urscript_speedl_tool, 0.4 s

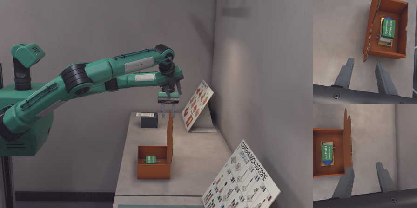R 87 363 1552, 26 88 39, 93 -34 15, 40. L 74 538 1797, 1 83 -56, -100 -1 -3, 40. Base. Camera 757, 1 26 97, 100 -2 0

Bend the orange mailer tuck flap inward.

speedl(in_tool([-0.056, -0.063, 0.160, 0.64, 0.16, 0.58]), a=5) # right
rq_move(161) # right
speedl(in_tool([0.000, -0.001, 0.001, 0.00, 0.00, 0.00]), a=5) # left
rq_move(163) # left
set_base([0.000, 0.000, 0.000])
